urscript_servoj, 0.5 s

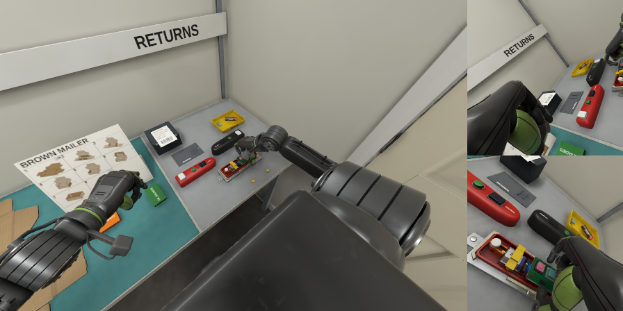R joints -15 45 8 123 37 -67 19, 388 -351 31, 1 2 -100, 100 1 1, 27, tips 16 18 107, 16 75 108, 7 45 62, -10 43 56, -22 42 51. L joints 45 45 -62 136 23 -52 44, 406 15 180, 33 -35 -88, -63 61 -48, 0, tips 21 -44 80, 17 -47 124, 6 -44 74, -10 -40 66, -22 -38 60. Torso joints 451. Base. Head -39 52. Camera 80 -48 593, 49 -39 -78, -62 -78 0
servoj([-0.2576, 0.7932, 0.1369, 2.1408, 0.6502, -1.1763, 0.3278]) # right
rq_move(182) # right
set_thumb([0.016, 0.018, 0.107]) # right
set_index([0.016, 0.075, 0.108]) # right
set_middle([0.007, 0.045, 0.062]) # right
set_ring([-0.010, 0.043, 0.056]) # right
set_little([-0.022, 0.042, 0.051]) # right
servoj([0.7816, 0.7914, -1.0839, 2.3735, 0.4003, -0.9135, 0.7674]) # left
rq_move(255) # left
set_thumb([0.021, -0.044, 0.080]) # left
set_index([0.017, -0.047, 0.124]) # left
set_middle([0.006, -0.044, 0.074]) # left
set_ring([-0.010, -0.040, 0.066]) # left
set_little([-0.022, -0.038, 0.060]) # left
set_torso([0.451])
set_base([0.000, 0.000, 0.0000])
set_head([-0.6725, 0.9000])

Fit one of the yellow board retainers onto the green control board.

servoj([-0.2517, 0.8115, 0.1576, 2.1752, 0.6720, -1.2150, 0.3454]) # right
rq_move(178) # right
set_thumb([0.015, 0.016, 0.107]) # right
set_index([0.016, 0.077, 0.108]) # right
set_middle([0.007, 0.043, 0.073]) # right
set_ring([-0.010, 0.041, 0.064]) # right
set_little([-0.021, 0.040, 0.056]) # right
set_thumb([0.021, -0.044, 0.081]) # left
set_index([0.017, -0.048, 0.125]) # left
set_middle([0.006, -0.043, 0.074]) # left
set_little([-0.022, -0.039, 0.061]) # left
set_base([0.000, 0.000, -0.0001])
